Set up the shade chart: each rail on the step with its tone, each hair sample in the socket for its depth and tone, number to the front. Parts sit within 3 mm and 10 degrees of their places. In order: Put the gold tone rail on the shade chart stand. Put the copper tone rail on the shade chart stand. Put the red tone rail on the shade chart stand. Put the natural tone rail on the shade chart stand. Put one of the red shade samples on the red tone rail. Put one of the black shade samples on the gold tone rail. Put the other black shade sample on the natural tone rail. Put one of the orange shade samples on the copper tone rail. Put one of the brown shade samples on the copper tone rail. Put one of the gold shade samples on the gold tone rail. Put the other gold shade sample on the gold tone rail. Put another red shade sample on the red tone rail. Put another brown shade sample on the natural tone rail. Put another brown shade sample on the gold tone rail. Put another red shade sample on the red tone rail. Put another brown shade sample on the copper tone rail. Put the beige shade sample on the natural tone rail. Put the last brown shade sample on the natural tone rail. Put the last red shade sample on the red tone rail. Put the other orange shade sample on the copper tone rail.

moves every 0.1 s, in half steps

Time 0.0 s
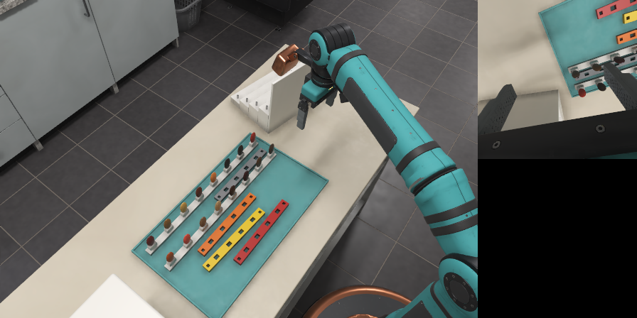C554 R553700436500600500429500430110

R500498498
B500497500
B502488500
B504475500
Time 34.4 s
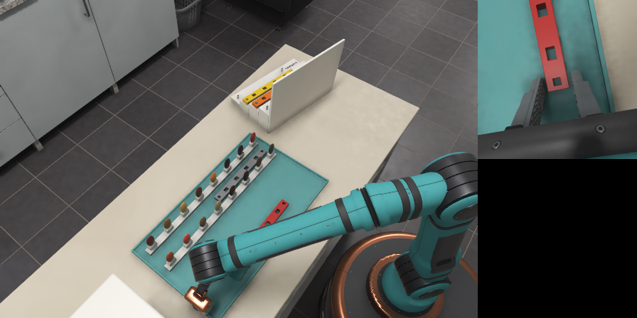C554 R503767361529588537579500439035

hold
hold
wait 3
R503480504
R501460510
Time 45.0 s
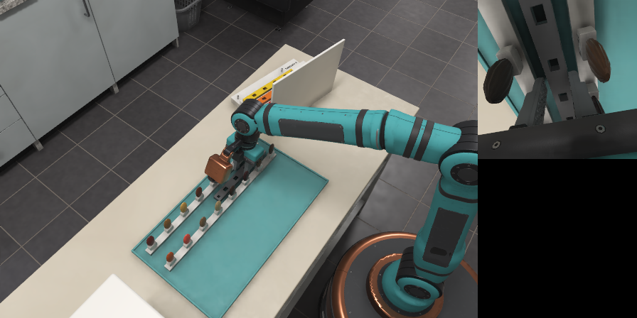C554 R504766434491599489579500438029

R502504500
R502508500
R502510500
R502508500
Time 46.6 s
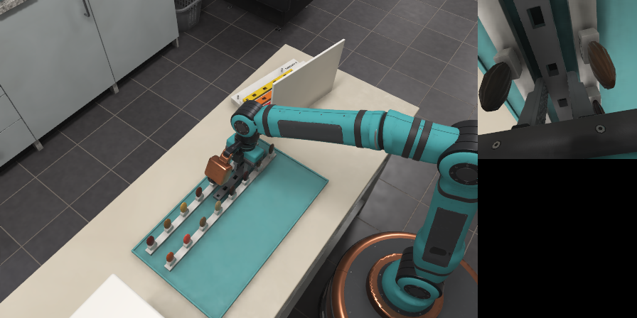C554 R504766434491599489579500438025

R502428500
R500410500
R497392510
R495386525
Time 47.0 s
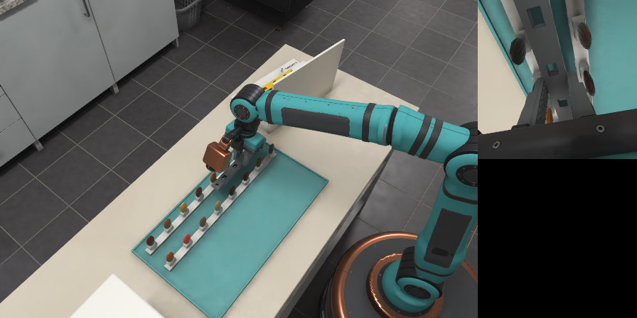C554 R503749435491599489579500438025

R493394553500502500500
R489410578500504500500
R486436603500506500500
R484460615500506500500
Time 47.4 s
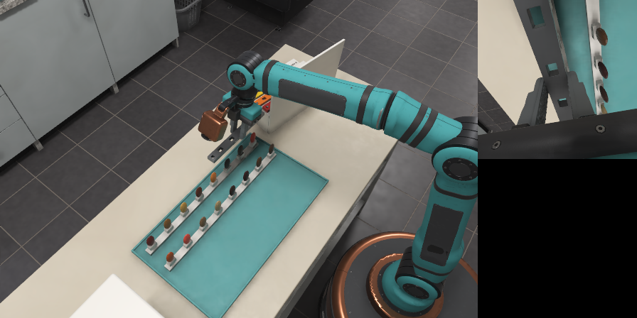C554 R501734450491599489577500436025

R489480623500506500500
R495492626500508500500
R505500626502508502500
R513508625502508502500
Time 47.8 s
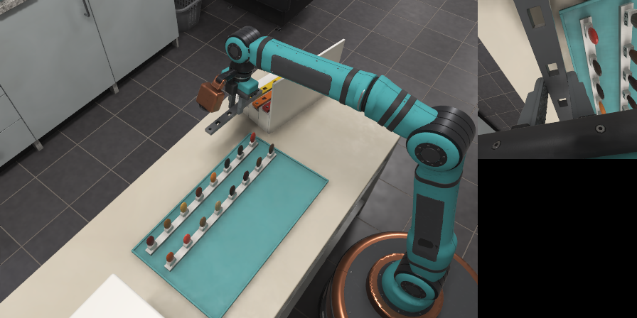C554 R499733474490599489574500433025

R521516622502508500500
R527522620500508500500
R532528617500508500500
R538534614500508500500
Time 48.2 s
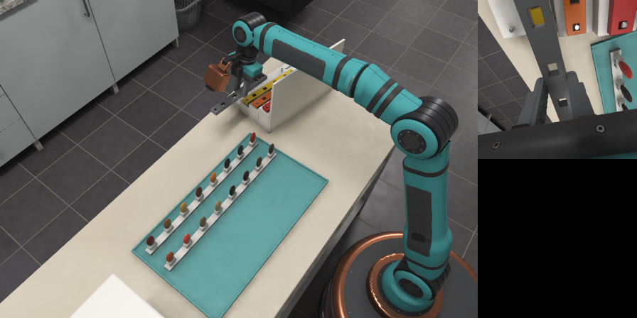C554 R504738496489599489571500429025

R544538611502508500500
R547542609502508500500
R551546604502506500500
R552550600500506500500
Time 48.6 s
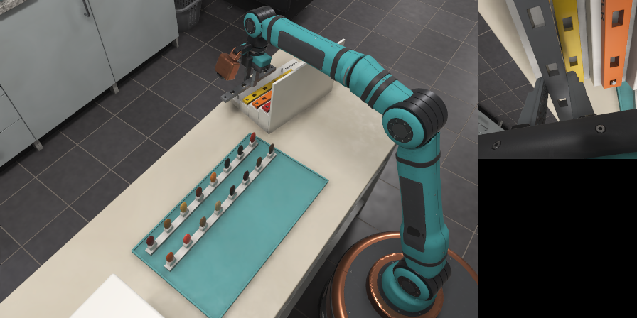C554 R512746517489599490567500426025

R555552589
R553550577500504500500
R544542559502502500500
R534532540
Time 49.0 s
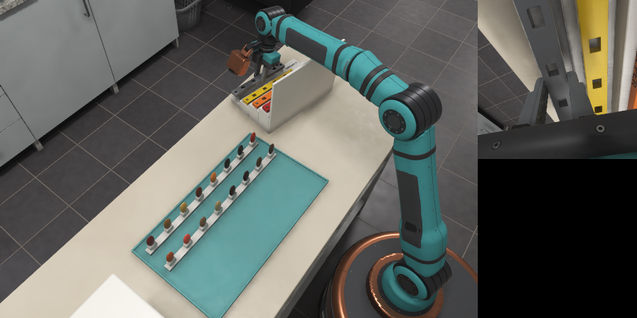C554 R521755530488599490566500425025

R519516518
hold
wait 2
R500496500
hold
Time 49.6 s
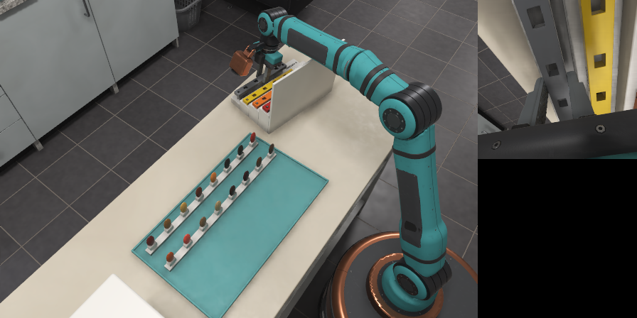C554 R523758532488599490566500425025

R500498498
R497500496
R497504496
R500508498
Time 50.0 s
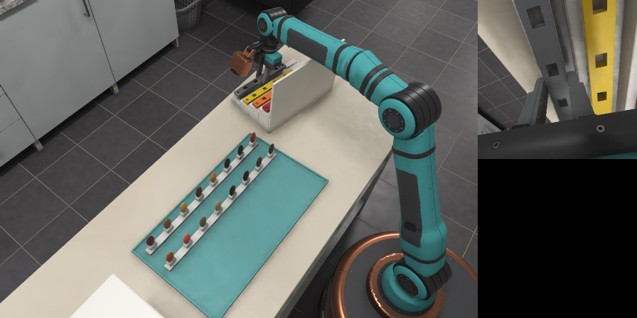C554 R522758532488599490566500425025

R500510500
R500510498
R500512498500500500500
R500514498
